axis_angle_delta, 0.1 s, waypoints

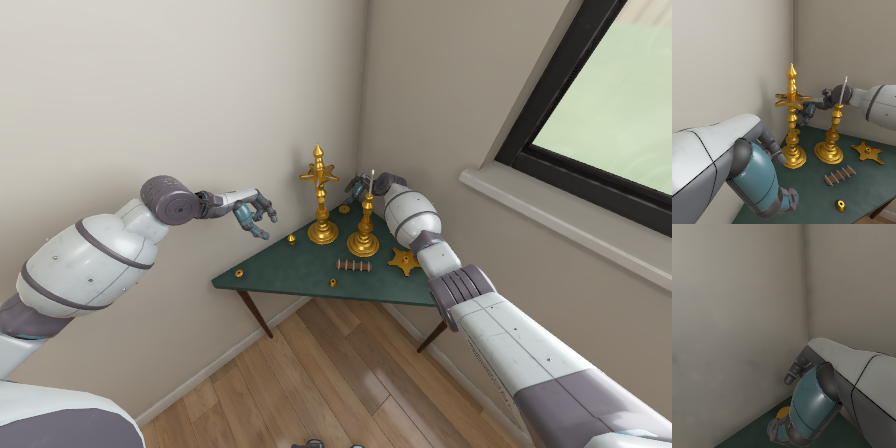R 922 36 117, 0 63 -78, 100 -1 0, 39, tips 21 17 153, 21 99 155, 8 55 93. L 567 247 293, -3 -47 -88, -100 8 -1, 26, tips 22 -26 153, 22 -90 155, 9 -55 92. Base. Head 6 48. Camera 135 8 805, 67 7 -74, 10 -100 0

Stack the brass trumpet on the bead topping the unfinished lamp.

right position: 0.7 0.6 -3.9; rotation: -0.02 -0.30 0.95 0.4; gripper: 3.9; thumb: 0.0 0.0 0.0; index: 0.0 0.0 0.0; middle: 0.0 0.0 0.0
left position: 0.0 0.0 -0.1; rotation: -0.99 0.12 -0.05 0.1; gripper: 2.6; thumb: 0.0 0.0 0.0; index: 0.0 0.0 0.0; middle: 0.0 0.0 -0.1
base: 0.0 0.0 0.0
head: -0.8 0.0
